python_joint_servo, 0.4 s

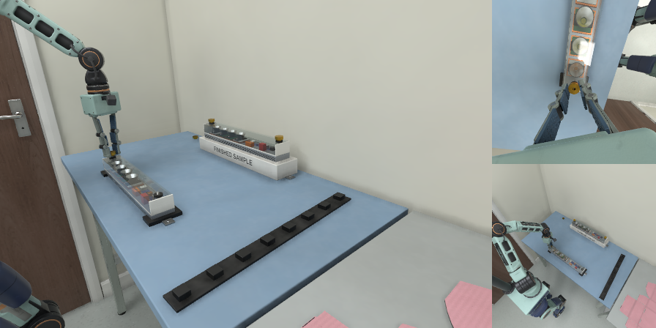R joints -73 46 -59 117 53 50 50, 415 195 84, 0 0 -100, -92 -40 0, 24. Torso joints 409. Base. Camera 201 -825 355, 56 75 -34, 79 -61 -4
arm.servo_j([-1.272, 0.794, -1.026, 2.035, 0.927, 0.869, 0.865])
arm.gripper.move(0.024)
torso.move(0.409)
base.move(0.000, 0.000, 0.000)

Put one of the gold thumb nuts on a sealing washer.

arm.servo_j([-1.363, 0.924, -1.177, 2.036, 1.071, 0.994, 1.686])
arm.gripper.move(0.014)
torso.move(0.408)
